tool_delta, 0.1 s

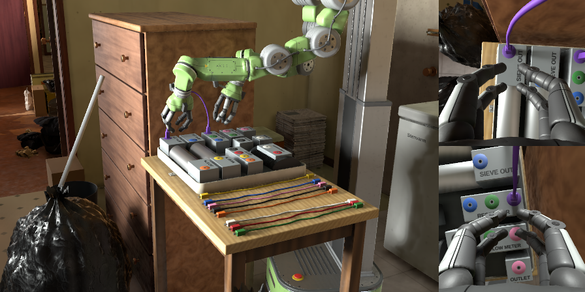R 9 501 1864, -38 92 -13, -33 0 94, 14, tips 18 -15 147, 18 15 147, -18 14 147, -18 -15 146. L -161 492 1730, -21 90 38, 89 1 46, 17, tips 19 17 146, 18 -16 147, -18 -15 146, -18 16 147. Base. Camera 636, 0 31 95, 100 0 0

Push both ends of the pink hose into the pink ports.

R487497489507484482499t501500500i500500500m500500500r500500500 L480522486503493494499t500500500i500500499m500500500r500501500 B500500500
